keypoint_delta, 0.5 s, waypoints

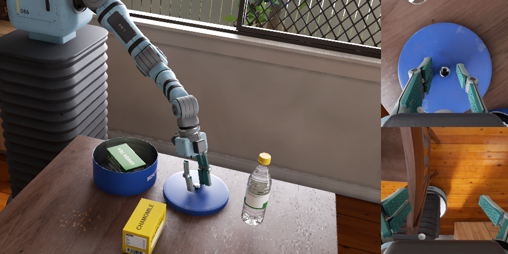R -818 608 1099, 0 100 0, -96 0 26, 120. L 92 781 1041, 24 93 -28, -77 0 -64, 46. Camera 824, 4 49 87, 100 -9 0

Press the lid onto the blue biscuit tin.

R500500500 L501502500528501525469501475
